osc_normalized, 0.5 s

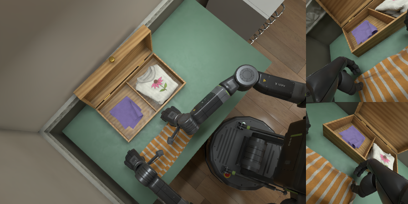R 594 43 822, -17 8 -98, 93 -32 -19, 28, tips 15 25 124, 24 69 126, 7 69 126, -10 41 66, -22 39 60. L 673 262 822, -18 7 -98, -92 34 19, 29, tips 15 -25 125, 24 -69 125, 6 -69 125, -10 -40 66, -22 -39 59. Base. Camera 639 171 2115, 5 -14 -99, -93 -36 0

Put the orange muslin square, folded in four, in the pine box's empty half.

[0.016, 0.043, 0.203, 0.002, -0.157, 0.141, 0.41, 0.000, 0.000, 0.000, 0.000, 0.000, 0.000, 0.000, 0.000, 0.000, 0.000, 0.000, 0.000, 0.000, 0.000, 0.000, -0.144, 0.000, 0.208, -0.120, -0.126, 0.155, 0.41, 0.000, 0.000, 0.000, 0.000, 0.000, 0.000, 0.000, 0.000, 0.000, 0.000, 0.000, 0.000, 0.000, 0.000, 0.000, 0.000, 0.000, 0.000]
